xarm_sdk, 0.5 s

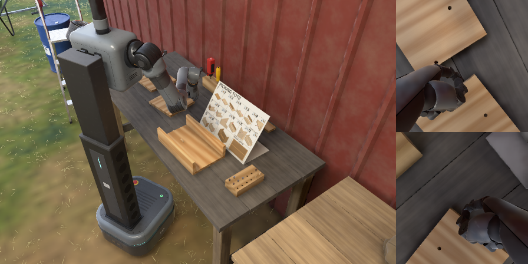R 539 -118 884, 25 78 -57, -7 -58 -81, 0, tips 35 77 94, 30 110 120, 6 40 65, -13 38 60. L 585 77 883, -15 -81 -57, -21 -54 82, 0, tips 35 -78 94, 29 -110 120, 6 -40 65, -13 -38 59. Base. Camera -907 -1074 2048, 64 40 -66, 51 -86 -1
right.set_servo_cartesian([539.3, -117.9, 884.1, -125.1, -5.3, -14.3])
right.set_gripper_position(0)
right.move_thumb(35.0, 77.3, 94.4)
right.move_index(29.5, 110.1, 120.5)
right.move_middle(5.6, 40.3, 64.7)
right.move_ring(-13.0, 37.6, 59.6)
left.set_servo_cartesian([584.8, 76.9, 882.6, 125.0, -4.8, -14.1])
left.set_gripper_position(0)
left.move_thumb(35.1, -77.5, 94.3)
left.move_index(29.5, -109.7, 120.4)
left.move_middle(5.6, -40.3, 64.6)
left.move_ring(-13.0, -37.7, 59.5)
base.move(0.0, 0.0, 0.0)

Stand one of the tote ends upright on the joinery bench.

right.set_servo_cartesian([540.6, -119.1, 882.3, -125.1, -5.3, -14.4])
right.move_thumb(35.4, 77.0, 95.0)
right.move_index(29.9, 109.7, 121.0)
right.move_middle(5.6, 39.9, 64.8)
right.move_ring(-12.8, 37.6, 59.5)
left.set_servo_cartesian([586.9, 76.5, 881.2, 125.1, -4.8, -14.1])
left.move_thumb(35.7, -77.2, 94.8)
left.move_index(29.7, -108.9, 121.2)
left.move_middle(5.6, -39.9, 64.8)
left.move_ring(-12.8, -37.8, 59.5)
base.move(0.1, 0.0, 0.0)
